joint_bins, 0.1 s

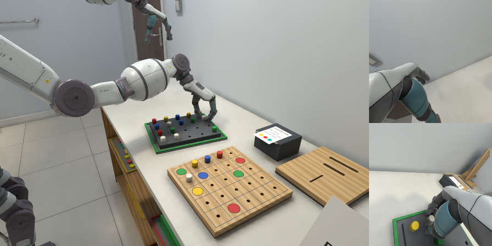R joints 48 14 -13 63 -15 -84 71, 836 -391 46, 0 1 -100, 40 -92 -1, 22, tips 21 37 153, 34 80 155, 9 79 154. L joints 102 22 -95 76 59 -65 63, 879 -3 341, 0 0 -100, -100 0 0, 119, tips 22 14 152, 30 -130 154, 6 -130 154. Torso joints 548. Camera 174 -1078 512, 55 69 -47, 77 -64 -3

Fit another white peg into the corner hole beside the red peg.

128 128 128 128 128 128 128 43 128 130 128 128 126 128 128 127 128 128 128 128 128 128 128 128 255 128 128 128 128 128 128 128 128 128 128
